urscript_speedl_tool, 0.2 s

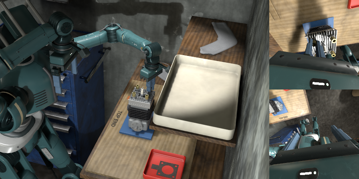R -208 713 1006, 0 100 0, -29 0 -96, 110. L 105 1019 1384, 0 100 0, -65 0 -76, 13. Base. Camera 1240, 2 60 80, 100 -3 0

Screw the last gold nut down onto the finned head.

speedl(in_tool([0.000, 0.000, 0.000, 0.00, 0.00, 0.00]), a=5) # right
rq_move(0) # right
speedl(in_tool([0.000, 0.000, 0.000, 0.00, 0.00, 0.00]), a=5) # left
rq_move(255) # left
set_base([0.000, 0.000, 0.00])
